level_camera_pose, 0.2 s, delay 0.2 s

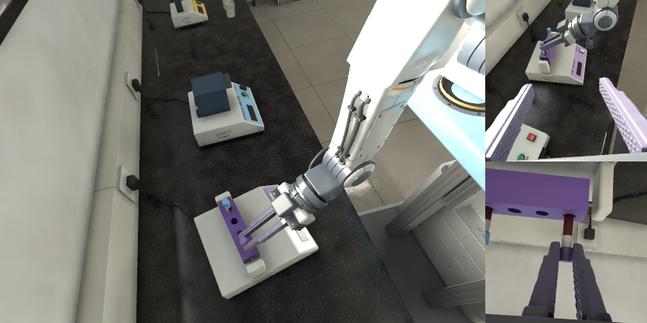R -50 500 143, -77 52 -36, 43 0 -90, 14. L 217 286 -65, -51 55 66, 79 0 61, 80. Camera 1485, -10 83 55, 99 12 0
R487625286423552464543500410014 L554571234449555566579500561080

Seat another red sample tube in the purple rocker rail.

R488628286423552464543500410000
